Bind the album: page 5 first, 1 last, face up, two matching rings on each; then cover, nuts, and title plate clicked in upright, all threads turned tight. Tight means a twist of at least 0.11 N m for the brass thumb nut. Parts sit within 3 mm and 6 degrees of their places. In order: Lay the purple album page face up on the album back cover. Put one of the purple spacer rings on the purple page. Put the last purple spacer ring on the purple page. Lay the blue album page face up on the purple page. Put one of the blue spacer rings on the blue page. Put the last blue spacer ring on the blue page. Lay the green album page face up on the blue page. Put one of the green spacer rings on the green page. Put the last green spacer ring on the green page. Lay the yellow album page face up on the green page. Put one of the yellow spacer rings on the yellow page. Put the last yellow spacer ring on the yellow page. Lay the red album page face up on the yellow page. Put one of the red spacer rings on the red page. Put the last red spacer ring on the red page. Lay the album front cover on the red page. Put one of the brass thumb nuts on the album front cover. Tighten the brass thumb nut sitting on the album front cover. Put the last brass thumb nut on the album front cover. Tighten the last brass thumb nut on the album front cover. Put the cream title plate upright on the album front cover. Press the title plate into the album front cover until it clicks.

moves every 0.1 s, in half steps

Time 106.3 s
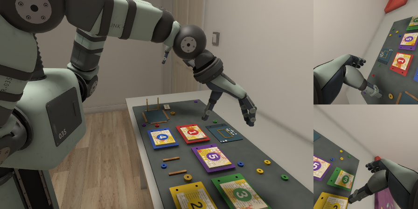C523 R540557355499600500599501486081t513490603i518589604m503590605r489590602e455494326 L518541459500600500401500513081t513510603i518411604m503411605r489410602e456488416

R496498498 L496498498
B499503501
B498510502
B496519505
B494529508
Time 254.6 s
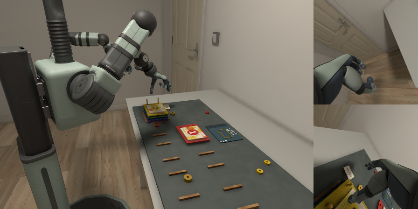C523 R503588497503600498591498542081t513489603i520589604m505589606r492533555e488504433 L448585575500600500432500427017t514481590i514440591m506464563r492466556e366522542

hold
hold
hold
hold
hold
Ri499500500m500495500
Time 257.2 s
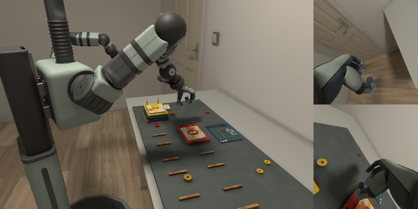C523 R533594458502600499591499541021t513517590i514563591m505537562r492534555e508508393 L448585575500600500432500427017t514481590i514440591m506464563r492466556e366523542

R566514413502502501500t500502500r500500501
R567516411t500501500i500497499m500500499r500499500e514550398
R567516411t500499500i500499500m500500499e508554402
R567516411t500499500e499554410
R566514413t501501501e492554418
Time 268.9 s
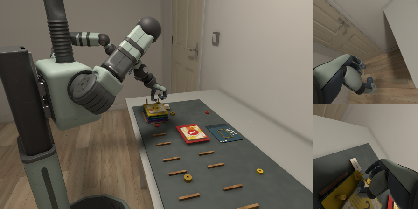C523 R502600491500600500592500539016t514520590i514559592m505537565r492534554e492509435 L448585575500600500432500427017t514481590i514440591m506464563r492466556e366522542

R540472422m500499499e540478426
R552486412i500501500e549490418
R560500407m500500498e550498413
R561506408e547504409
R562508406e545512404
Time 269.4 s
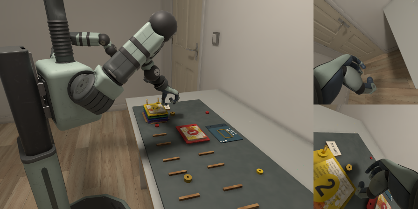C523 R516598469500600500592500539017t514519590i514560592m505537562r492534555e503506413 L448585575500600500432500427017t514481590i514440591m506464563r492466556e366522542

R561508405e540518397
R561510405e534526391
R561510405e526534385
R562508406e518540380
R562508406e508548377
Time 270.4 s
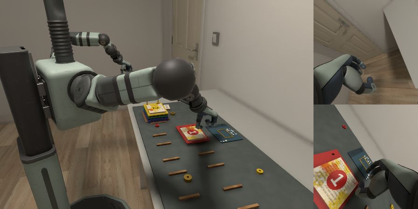C523 R548603421499600500592501539017t514519590i514560592m505537562r492534555e507531352 L448585575500600500432500427017t514481590i514440591m506464563r492466556e366523542

R561510408e469604426
R560510410e467606439
R558510406
R559510404
R560508407
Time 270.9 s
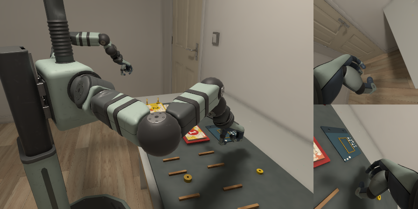C523 R564606397500600500592500539017t514519590i514560592m505537562r492534555e499556337 L448585575500600500432500427017t514481590i514440591m506464563r492466556e367522542

R560508407
R558508411
R555512416
R547514426
R536516442
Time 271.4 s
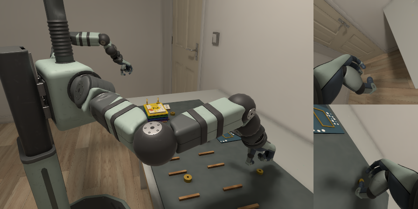C523 R578610375500600500592500539017t514519590i514560592m505537562r492534555e496560336 L448585575500600500432500427017t514481590i514440591m506464563r492466556e367522542

R523516462
R510510482
hold
hold
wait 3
R496496503
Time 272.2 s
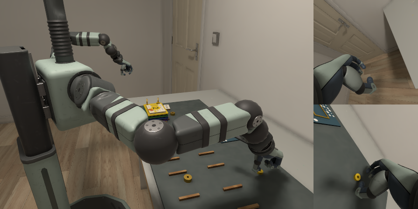C523 R580612372500600500592500539017t514519590i514560592m505537562r492534555e497559336 L448585575500600500432500427017t514481590i514440591m506464563r492466556e367522542

hold
R496498503
hold
hold
R495510504
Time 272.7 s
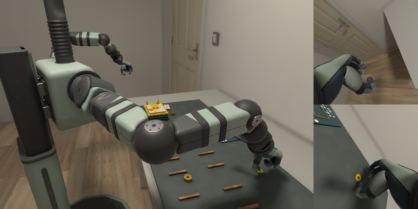C523 R580612373500600500592500539017t514519590i514560592m505537562r492534555e497559336 L448585575500600500432500427017t514481590i514440591m506464563r492466556e367522542

R493520508
R493526508
R495522504t500502500i500498500
R497514501t501505500i501495500
R498508499
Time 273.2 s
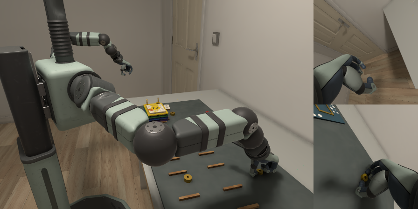C523 R579618374500600500592500539013t514521590i514557592m505537562r492534555e496560336 L448585575500600500432500427017t514481590i514440591m506464563r492466556e367522542

Ri501495500
Rt500502500i500495500
Ri500495500
Rt500502500i500495500
Rt500499500i500499500
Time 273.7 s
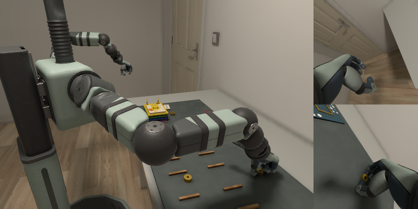C523 R579618374500600500592500539008t514524591i515553592m505537562r492534555e497560336 L448585575500600500432500427017t514481590i514440591m506464563r492466556e367522542

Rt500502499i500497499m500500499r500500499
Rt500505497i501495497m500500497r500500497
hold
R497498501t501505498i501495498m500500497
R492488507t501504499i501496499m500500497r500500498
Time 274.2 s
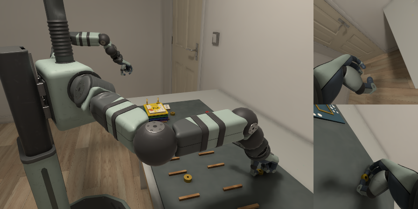C523 R579618374500600500592500539007t515525590i515552591m506537559r492534553e496560336 L448585575500600500432500427017t514481590i514440591m506464563r492466556e367522542

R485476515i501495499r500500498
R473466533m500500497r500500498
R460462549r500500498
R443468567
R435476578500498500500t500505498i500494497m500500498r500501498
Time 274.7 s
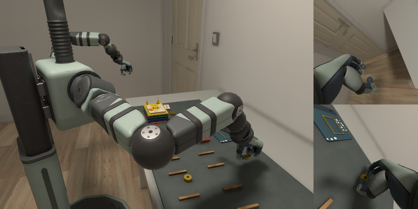C523 R570610386500600500592500539007t515525590i515552592m506537555r492534550e495562335 L448585575500600500432500427017t514481590i514440591m506464563r492466556e367522542

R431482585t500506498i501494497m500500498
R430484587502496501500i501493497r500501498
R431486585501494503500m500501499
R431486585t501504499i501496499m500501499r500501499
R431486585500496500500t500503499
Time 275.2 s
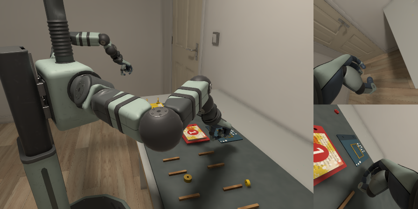C523 R552607409500600500590500543000t515531588i516544589m506538553r492535547e500553338 L448585575500600500432500427017t514481590i514440591m506464563r492466556e367522542

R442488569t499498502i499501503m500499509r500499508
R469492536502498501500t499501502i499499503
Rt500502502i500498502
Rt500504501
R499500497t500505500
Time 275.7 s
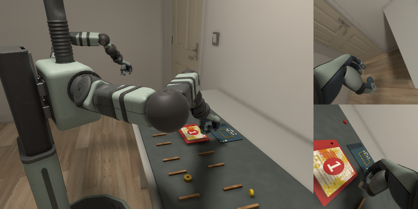C523 R547605415500600500590500544000t515533591i516543592m506536562r492534555e503545342 L448585575500600500432500427017t514481590i514440591m506464563r492466556e367522542

Rt500502500
Rt500499500i499503500
R498498499t500491501i499510500
Rt500486500i498515499
Rt499487499i498513499
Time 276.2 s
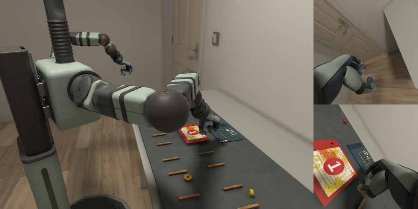C523 R547605415500600500590500544009t514524591i515555592m506537562r492534555e503545342 L448585575500600500432500427017t514481590i514440591m506464563r492466556e367522542

hold
hold
Ri500501500
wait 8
R499498497
hold
hold
R498500499
hold
hold
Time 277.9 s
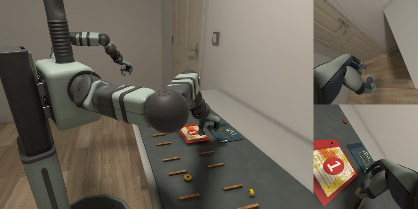C523 R547606415500600500590500544017t513519590i514560591m506537562r492534555e503545342 L448585575500600500432500427017t514481590i514440591m506464563r492466556e367522542

hold
Re500478504
Re497462505
Re496456507
Re496452511
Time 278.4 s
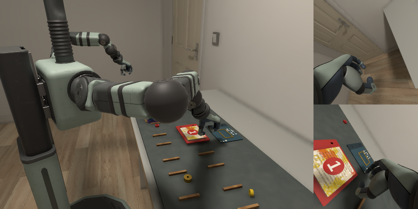C523 R547606415500600500590500544017t513519590i514560591m506537562r492534555e503540343 L448585575500600500432500427017t514481590i514440591m506464563r492466556e367522542

Re494442515
Re493434521
Re493428530
Re492426536
Re491426545
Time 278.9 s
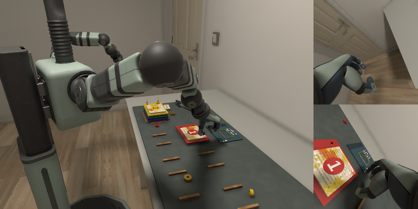C523 R547606415500600500590500544017t513519590i514560591m506537562r492534555e500522349 L448585575500600500432500427017t514481590i514440591m506464563r492466556e367522542

Re491430550
Re492434557
Re492440561
Re492444569
Re492450573
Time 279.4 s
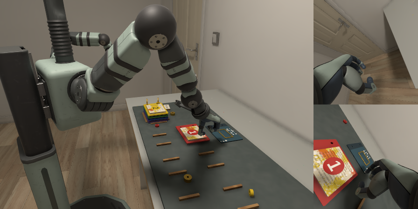C523 R547605415500600500590500544017t513519590i514560591m506537562r492534555e498505363 L448585575500600500432500427017t514481590i514440591m506464563r492466556e367522542

Re492456578
R498500499500500500500e493464580
Re495470584
Re494476586
Re495484588
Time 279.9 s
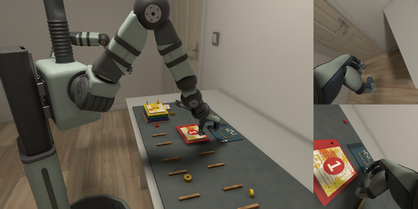C523 R547606415500600500590500544017t513519590i514560591m506537562r492534555e496496384 L448585575500600500432500427017t514481590i514440591m506464563r492466556e367522542

Re495492588
Re497500589
Re498506588
R501498489500496500500e502510563
R506494467500484500500e512508500
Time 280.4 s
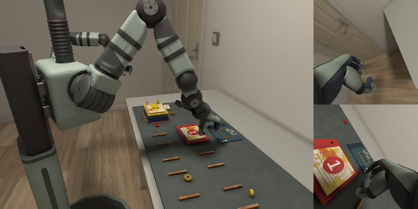C523 R547605414500600500589500546017t513519590i514560591m506537562r492534555e495496405 L448585575500600500432500427017t514481590i514440591m506464563r492466556e366522542

R514492441500472500500
R523494415501462498500
R528500399502456501500
R530504394500454500500
R529504393500452500500
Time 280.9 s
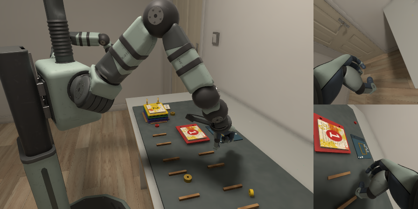C523 R554605391500600500567500574017t513519590i514560591m506537562r492534555e501501384 L448585575500600500432500427017t514481590i514440591m506464563r492466556e366522542

R529502393501450498500
R526502393500450500500
R527504392498452499500
R528506394498454499500
R527508401500454500500
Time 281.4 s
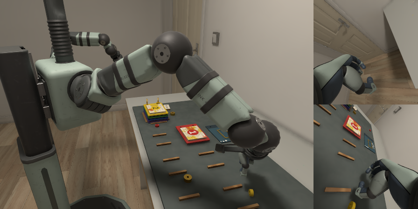C523 R561606364500600500529500596017t513519590i514560591m506537562r492534555e506518360 L448585575500600500432500427017t514481590i514440591m506464563r492466556e366522542

R523510412500462500500
R517514432498476499500
R509514455
R503506479498496499500
hold
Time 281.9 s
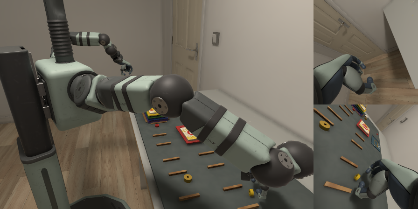C523 R565609351500600500513500599017t513519590i514560591m506537562r492534555e505538346 L448585575500600500432500427017t514481590i514440591m506464563r492466556e367522543

hold
hold
hold
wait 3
R501500503500502500500t501502500i500497500
R505502503t501505500i500495500
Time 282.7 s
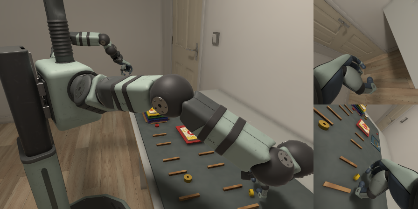C523 R565610352500600500514500599016t514520590i514559591m506537562r492534555e505538346 L448585575500600500432500427017t514481590i514440591m506464563r492466556e367522542

R509506500500502500500
R509508500501504498500i501495500
R506512501i500495500
R504516502500504500500t500501500i500495500
R502516501t500502500i500495500
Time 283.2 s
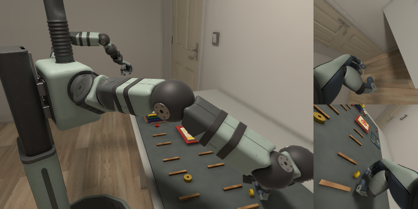C523 R567613352500600500517500599007t514524590i515551592m506537562r492534555e506541347 L448585575500600500432500427017t514481590i514440591m506464563r492466556e367522542

R500514500500502500500t500503500
R497510501t500504500i500497500
R496506500501502498500
R493502501t500503500i500499500
R490500501t500503500
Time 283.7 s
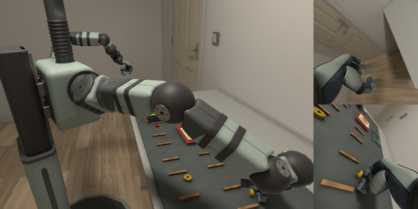C523 R567616352500600500518500598001t514529590i515548592m506537562r492534555e506542346 L448585575500600500432500427017t514481590i514440591m506464563r492466556e367522542

R490498501t500500499i500498499
R489496503t501500500i500499500
R487498502t501500500
R490498501t500503499i500498499r500500499
R488498500t500506498i501495498m500500497r500500497
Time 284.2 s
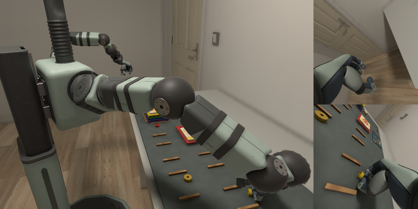C523 R565616352500600500518500598000t515531590i516546591m506537562r492534555e506540347 L448585575500600500432500427017t514481590i514440591m506464563r492466556e367522542

R488498500i501495497
R489498503i500498499
R489498503t500501500i500501500m500500497r500500498
R489496503r500500498
R487496502t500499501i500501501r500500498
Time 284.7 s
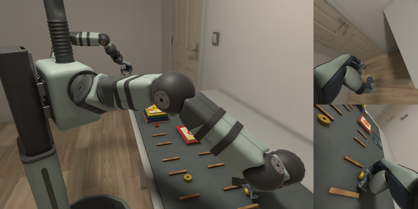C523 R562615353500600500518500598000t515534589i516545590m506537557r492534551e506537348 L448585575500600500432500427017t514481590i514440591m506464563r492466556e367522542

R493494501i500501501
R496492500i500501501r500501500
R497488501t500496501i499504501m500500502r500500502
R496484500t499490501i498510501m500500504r500500504
R493482501t499487501i498513500m500500505r500499504
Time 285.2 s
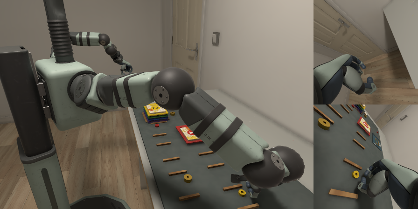C523 R562613353500600500518499598005t514527590i515552592m506536560r492534553e506535348 L448585575500600500432500427017t514481590i514440591m506464563r492466556e367522542

R487482502t499489501i498511499m500500502r500499503
R486486501m499500502
R486488501t500497500i500502500r500500501
Rm500500501
hold
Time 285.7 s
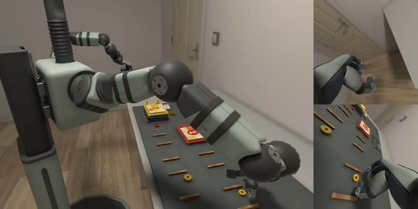C523 R559610353500600500518500598017t514518591i514560591m505536562r492534555e506531350 L448585575500600500432500427017t514481590i514440591m506464563r492466556e367522542

hold
R497496501500512500500
R496494500500528500500
R496492500500540500500
R494492499500548500500
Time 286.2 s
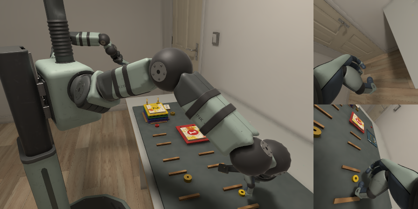C523 R559610353500600500538500592018t514518591i514560591m505536562r492534556e505526352 L448585575500600500432500427017t514481590i514440591m506464563r492466556e367522542

R492494498500554500500
R493498496500556500500
R495504497500556500500
R496506498500556500500
R496506498500554500500
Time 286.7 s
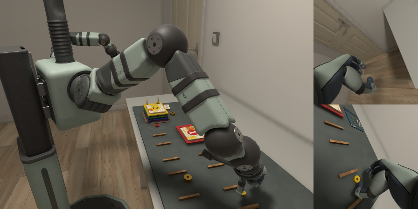C523 R558610352500600500578500562018t514518591i514560591m505536562r492534556e504515360 L448585575500600500432500427017t514481590i514440591m506464563r492466556e367522543

R496506500500548500500
R496506500500538500500e492482514
R498504499500528500500
R498502499500516500500
R498500499500506500500
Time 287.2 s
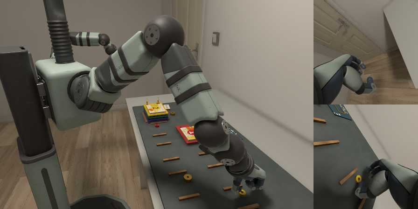C523 R558612352500600500592500539018t514518591i514560591m505536562r492534556e502511363 L448585575500600500432500427017t514481590i514440591m506464563r492466556e367523542

hold
hold
R497510501
R495522502
R495526502
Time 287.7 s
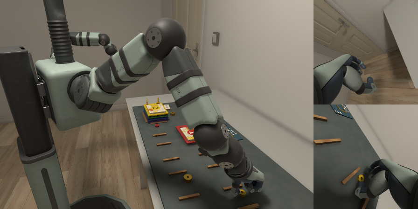C523 R557615352500600500592500539018t514518591i514560591m505536562r492534556e503512363 L448585575500600500432500427017t514481590i514440591m506464563r492466556e367523542

R496522503t500502500i500498500
R497514501t500505499i500495500
R498506499
R498502499t501504500i501495500
Ri501495500
